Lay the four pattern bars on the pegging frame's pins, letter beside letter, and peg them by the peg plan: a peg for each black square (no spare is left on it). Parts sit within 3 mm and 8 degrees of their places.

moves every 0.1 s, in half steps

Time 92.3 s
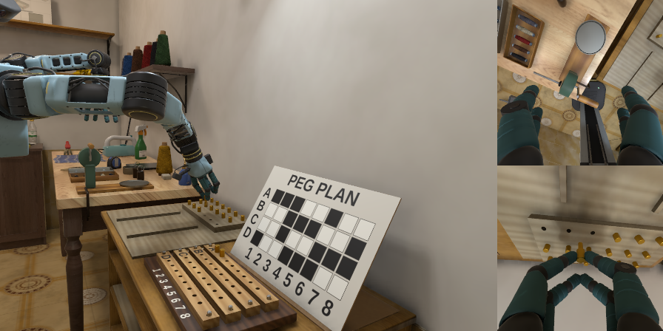C508 R470566528536590526442500582007t519489631i519513631m481506629r481494628e441493443 L356510585500600500583500445112t519566631i519434631m481434631r481566631e281467580

R529480369500536500500
R531492363500538500500
R531498363498538500500
R533500361498538500500
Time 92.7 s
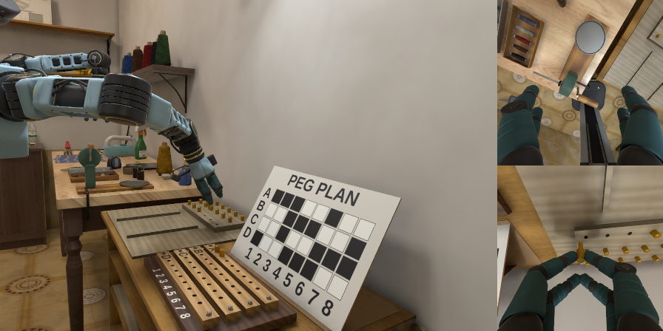C508 R476565506541590518460499592007t519489631i519513631m481506629r481494628e436495426 L357510585500600500583500445112t519566631i519434631m481434631r481566631e281467580

R533500361498538500500
R533500359498538500500
R531500359498538500500
R531498359498536500500
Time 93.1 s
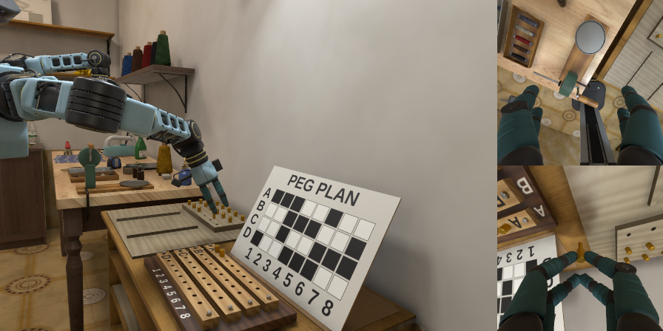C508 R481565483543590509481500598007t519489631i519513631m481506629r481494628e428499411 L357510585500600500583500445112t519566631i519434631m481434631r481566631e281467580

R531498359498536500500e443520437
R533498361500538500500e443520443
R533500361500538500500e447520453
R531502363500538500500e451518461
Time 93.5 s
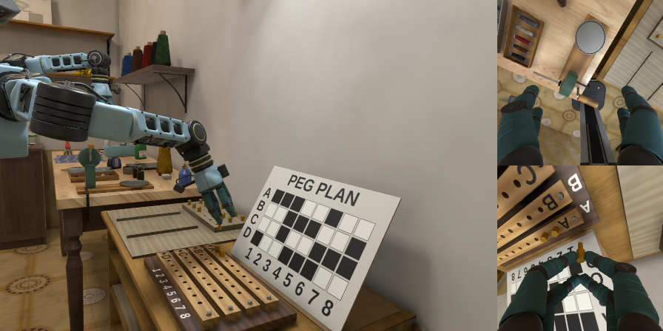C508 R487565459544590500502499600007t519489631i519513631m481506629r481494628e418502401 L357510585500600500583500445112t519566631i519434631m481434631r481566631e281467580

R531506367498536500500
R527512377498534500500
R520520406498526498500
R513528436498520498500
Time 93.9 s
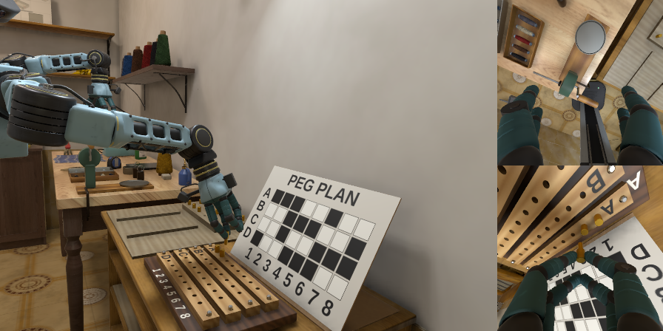C508 R492567442543590493518500598007t519489630i519513631m481506629r481494628e411504396 L357510585500600500583500445112t519566631i519434631m481434631r481566631e281467580

R505528468
R502524486
R498516496
R498510498
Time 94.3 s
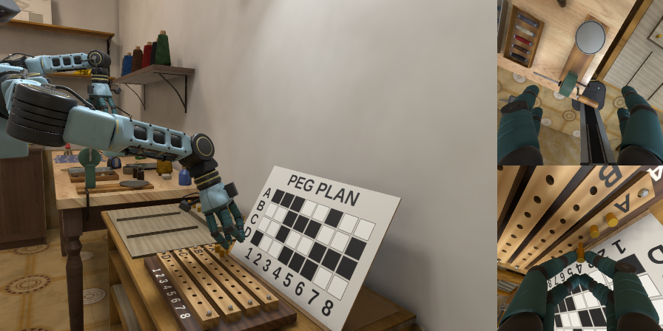C508 R493572437543590490523500597007t519489630i519513631m481506629r481494628e411504396 L357510585500600500583500445112t519566631i519434631m481434631r481566631e281467580

hold
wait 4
R496500500
R496504502
R498508502
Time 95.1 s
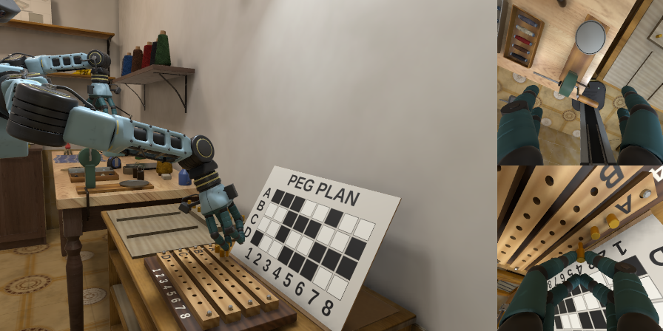C508 R493573437543590490523500597007t519489630i519513631m481506629r481494628e412504396 L357510585500600500583500445112t519566631i519434631m481434631r481566631e281467580

R498510502
R498510500
R496512500
R498512500
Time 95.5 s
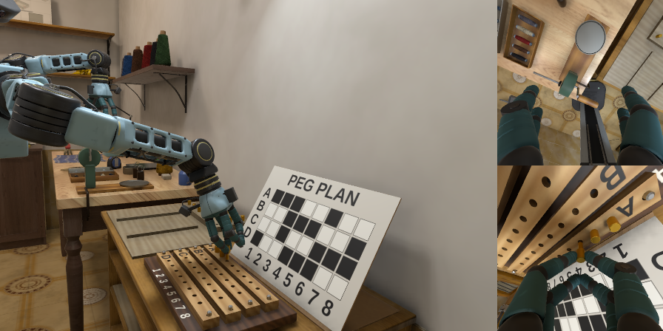C508 R493575438543590490523500597007t519489630i519513631m481506629r481494628e412503397 L357510585500600500583500445112t519566631i519434631m481434631r481566631e281467580

R498512500
R498512500
R498512500
R498512498
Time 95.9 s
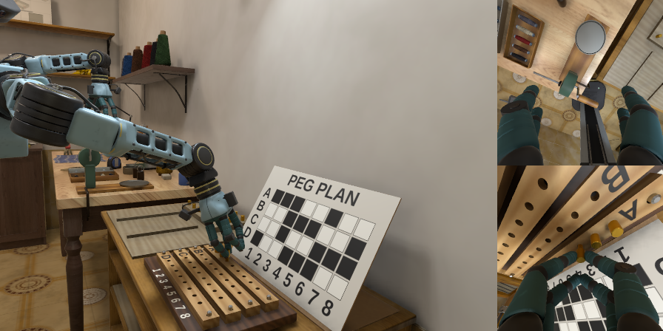C508 R493577438543590490523500597007t519489630i519513631m481506629r481494628e413503397 L357510585500600500583500445112t519566631i519434631m481434631r481566631e281467580

R498512498
Rt500505498i500490496m500495497r500505497
R496504500t499500500i500500501m500499500r500499500e498508500
Rt500498500i500502500m500502500r500498500
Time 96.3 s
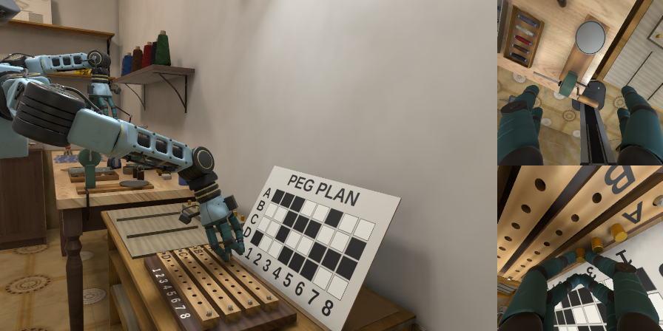C508 R493579438543590490523500597008t519489631i519513631m481506629r481493628e413504397 L357510585500600500583500445112t519566631i519434631m481434631r481566631e281467580

Rt500496500i500504500m500504500r500496500
Rt500493500i500507499m500509501r500492501
Rt500493500m500510501r500491501
Ri500503500m500509502r500492502
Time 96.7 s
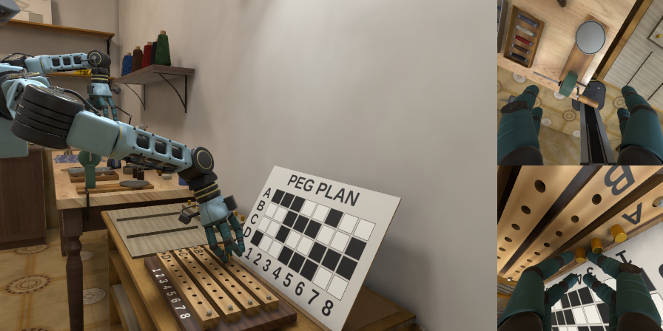C508 R493579438543590490523500597021t518482631i519519631m481513629r481487629e413504397 L357510585500600500583500445112t519566631i519434631m481434631r481566631e281467580

Rt500498500r500494501
Rr500496501
Rm500502501
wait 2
R498478500
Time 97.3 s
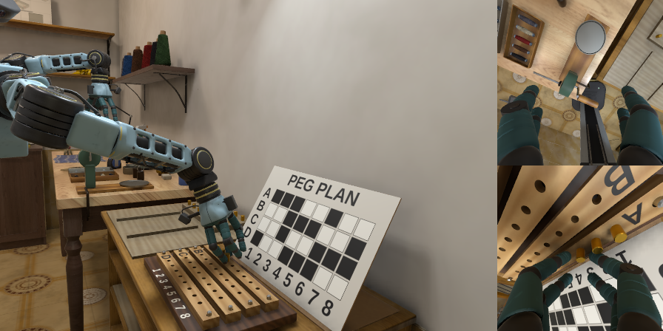C508 R493579438543590490523500597023t518480631i519520631m481519631r481481631e413504397 L357510585500600500583500445112t519566631i519434631m481434631r481566631e281467580

R496460506500498500500
R489444532500488500500
R479442564500478500500
R470456599500470500500
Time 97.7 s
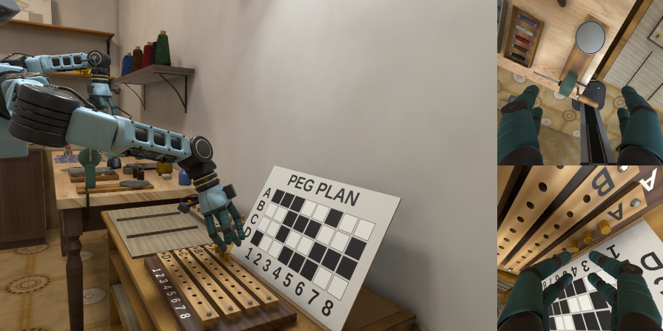C508 R492572442543590492518500598023t518480631i519520631m481519631r481481631e412504397 L357510585500600500583500445112t519566631i519434631m481434631r481566631e281467580

R464474619500466500500
R461488629500464500500e543496535
R459494631500464500500
R459496633502464500500
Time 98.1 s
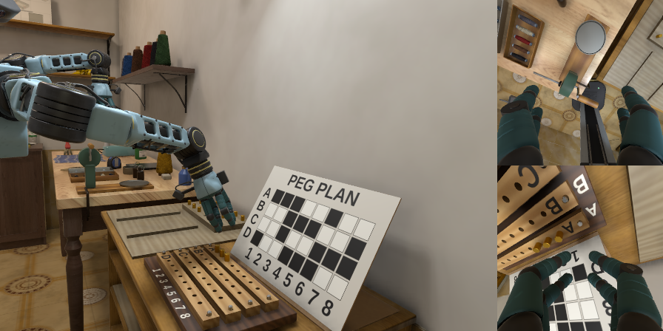C508 R486569463544590500498501600023t518480631i519520631m481519631r481481631e418502401 L357510585500600500583500445112t519566631i519434631m481434631r481566631e281467580

R459498633502464500500
R459498633502464500500
R459498633500464500500
R459498633500464502500
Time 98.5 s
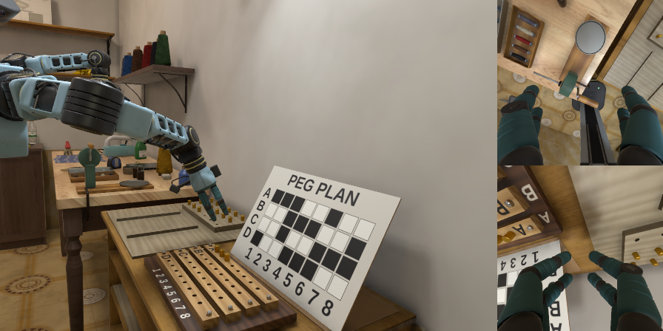C508 R479569485543590509478501597023t518480631i519520631m481519631r481481631e428499411 L357510585500600500583500445112t519566631i519434631m481434631r481566631e281467580

R459498633502464502500
R459498633502464502500
R459496633502464500500
R459496633502464500500
